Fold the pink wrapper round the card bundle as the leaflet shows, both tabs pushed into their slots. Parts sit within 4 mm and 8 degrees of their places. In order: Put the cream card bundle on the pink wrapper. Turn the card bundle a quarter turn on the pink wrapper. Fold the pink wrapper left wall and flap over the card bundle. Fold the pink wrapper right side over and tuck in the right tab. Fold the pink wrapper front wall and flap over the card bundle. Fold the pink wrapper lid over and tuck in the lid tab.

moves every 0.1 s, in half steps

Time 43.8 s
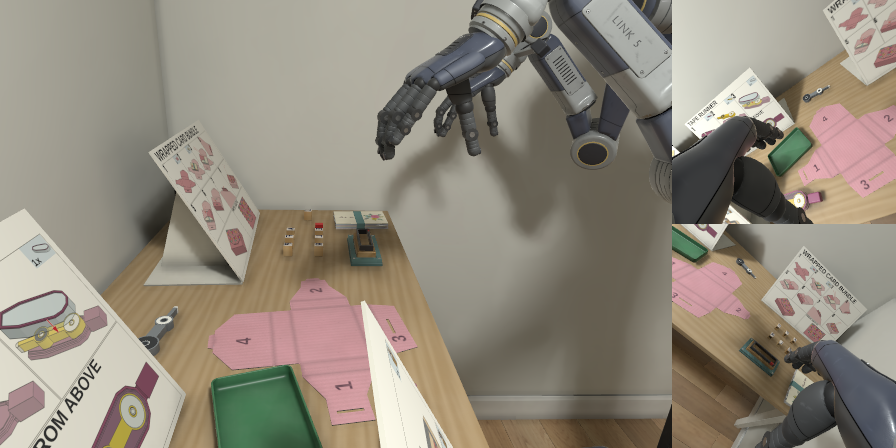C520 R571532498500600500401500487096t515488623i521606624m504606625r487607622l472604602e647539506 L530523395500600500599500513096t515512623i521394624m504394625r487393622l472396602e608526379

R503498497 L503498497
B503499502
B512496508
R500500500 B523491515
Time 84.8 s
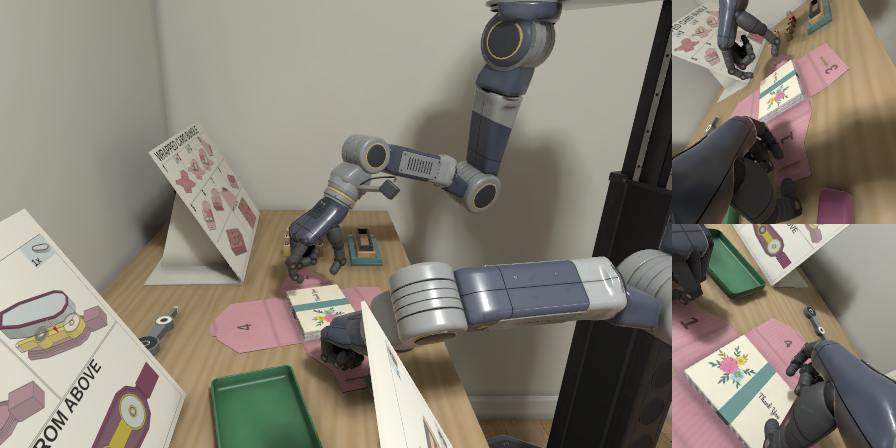C520 R492588434500600500420500440034t516513613i516579612m506544574r490541566l479539559e575561489 L510601380494599510547511413014t518474606i518433608m506456575r490460566l478461559e596559366

R494502529500464500500t501511490i501490493e476488537 L500502500
R492502528500464500500t501511496i501490498
R491502529500464500500t501508498i501495499
R492500530500464500500t500503499i500496500 L501500498
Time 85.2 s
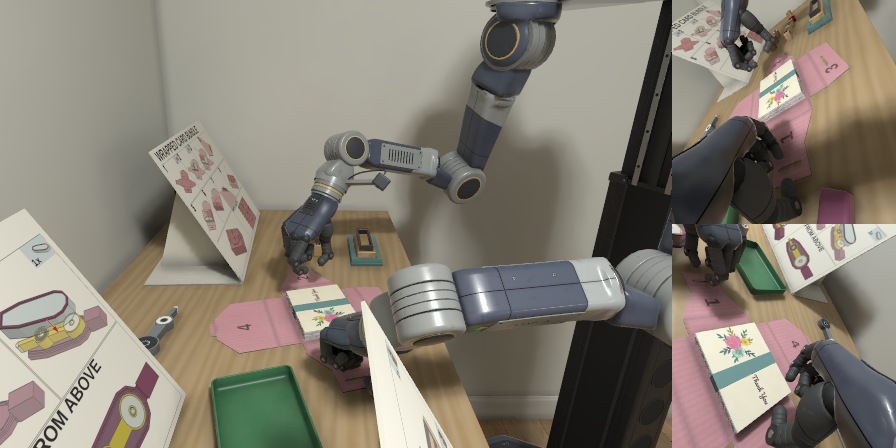C520 R490589440500600500440501420018t517524606i517570607m506544574r490541566l479539559e569558497 L509601380494599510547511413014t518474606i518433608m506456575r490460566l478461559e596559366

R494500529500464500500i500498500
R494500529500462500500 L500500500
R492500528500462500500t500502500
R492500528500464500500t500502500i500497499 L500502500
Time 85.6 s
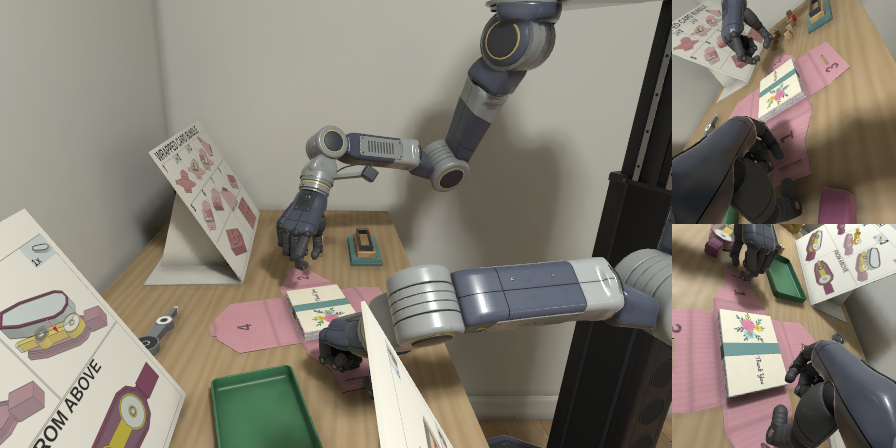C520 R488589446500600501465501406016t516524606i517568608m506544574r490541566l479539559e562553504 L509601380494599510547511413014t518474606i518433608m506456575r490460566l478461559e596558365

R494502529500464500500t501502500i500499500
R494502529500464500500t501502499i501497499
R492500528500464500500t501501500i500501500 L503500500
R492500528500464500500 L501502498
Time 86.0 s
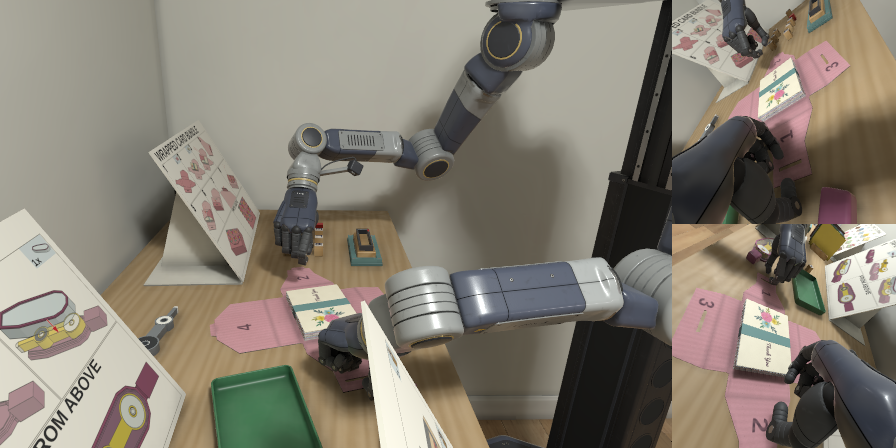C520 R486590453500600501493501400014t517527606i518567607m506544574r490541566l479539559e555548509 L509602380494599510547511412014t518474606i518433608m506456575r490460566l478461559e596558365

R494500529500464500500t500500501e460470516
R492502530500464500500e460468513 L500500500
R492502528500464500500e461470506 L500500500500502500500
R493512523500468500500
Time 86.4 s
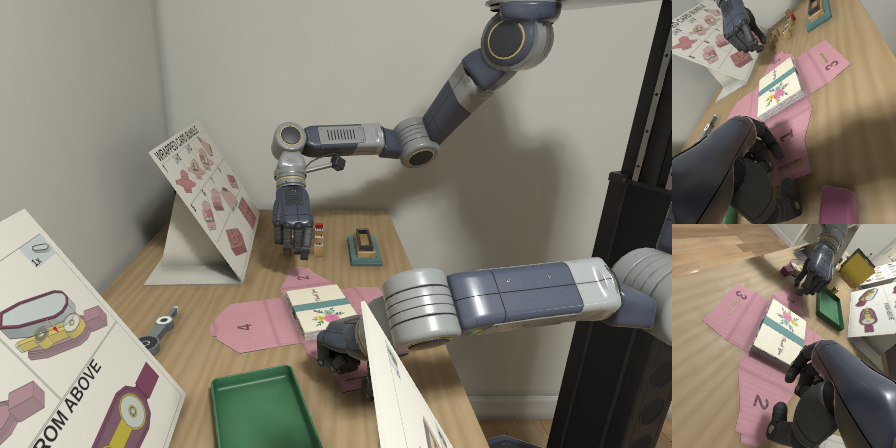C520 R484591459500600500520500402014t517527607i517568607m506544574r490541566l479539559e546542512 L508602380495599510546511412014t518474606i518433608m506456575r490460566l478461559e595558365

R496528520500474500500 L501500498
R498540514502484501500 L501500498
R500546506502492501500
R503544500
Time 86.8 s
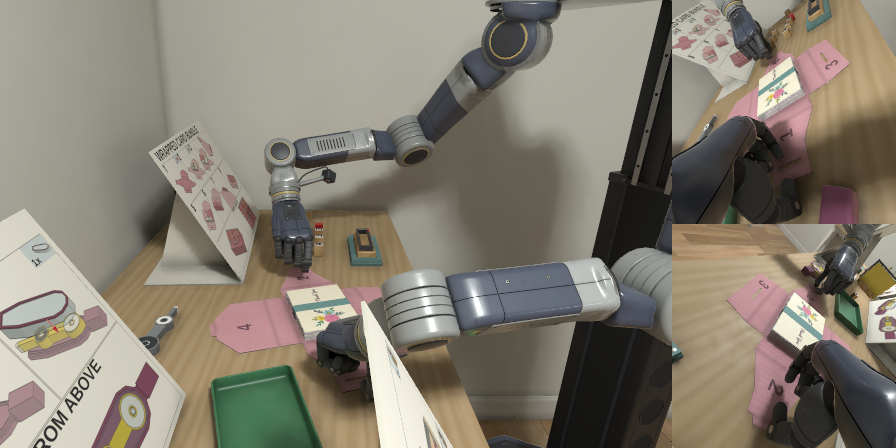C520 R483600462500600501531501405014t517527607i517568607m506544574r490541566l479539559e543541510 L508603380495599510546511412014t518474606i518433608m506456575r490460566l478461559e595558365

R504532498
R503520500
R503514500 L503500500
R503510500
